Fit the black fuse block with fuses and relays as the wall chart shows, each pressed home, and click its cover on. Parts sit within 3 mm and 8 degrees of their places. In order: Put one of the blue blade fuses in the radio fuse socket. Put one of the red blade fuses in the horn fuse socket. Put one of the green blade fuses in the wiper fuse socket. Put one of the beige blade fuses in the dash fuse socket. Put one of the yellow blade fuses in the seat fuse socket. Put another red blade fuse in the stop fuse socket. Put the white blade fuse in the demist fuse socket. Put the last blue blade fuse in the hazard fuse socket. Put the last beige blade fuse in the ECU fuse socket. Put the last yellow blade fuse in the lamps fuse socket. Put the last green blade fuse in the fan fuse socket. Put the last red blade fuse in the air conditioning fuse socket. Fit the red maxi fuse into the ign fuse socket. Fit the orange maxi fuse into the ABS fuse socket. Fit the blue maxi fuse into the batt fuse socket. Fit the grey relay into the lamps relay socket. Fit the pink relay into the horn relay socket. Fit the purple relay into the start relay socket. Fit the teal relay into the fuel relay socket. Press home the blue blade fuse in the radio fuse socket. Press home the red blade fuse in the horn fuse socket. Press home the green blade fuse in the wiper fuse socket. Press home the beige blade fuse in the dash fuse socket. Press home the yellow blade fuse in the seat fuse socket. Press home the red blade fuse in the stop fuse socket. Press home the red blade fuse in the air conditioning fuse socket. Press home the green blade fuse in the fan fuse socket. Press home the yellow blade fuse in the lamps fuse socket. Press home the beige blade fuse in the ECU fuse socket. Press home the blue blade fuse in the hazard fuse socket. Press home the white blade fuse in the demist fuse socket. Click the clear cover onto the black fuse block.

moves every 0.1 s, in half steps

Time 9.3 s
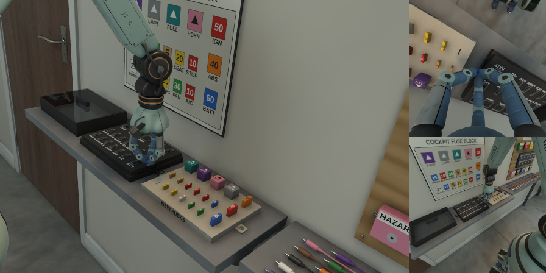C526 R476622461500600500429500571000t500490645i505505644m495505644e428492431

R441494581
R442496579t500524483i473482474m527482474
R442496582t500524484i473483475m526483475
R442496582i473482474m527482474
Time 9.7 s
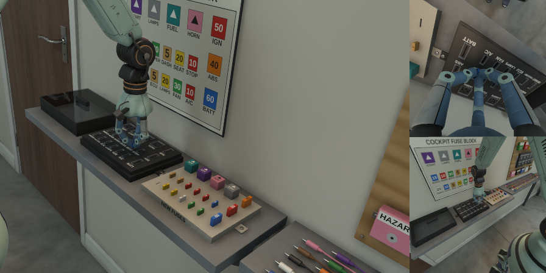C526 R464620479500600500430500571000t500490645i505505644m495505644e422493438

R442494582i473483475m526483475
R444496580t500523485i474483477m525483477
R445498579
R445500576t500524483i473482474m527482474
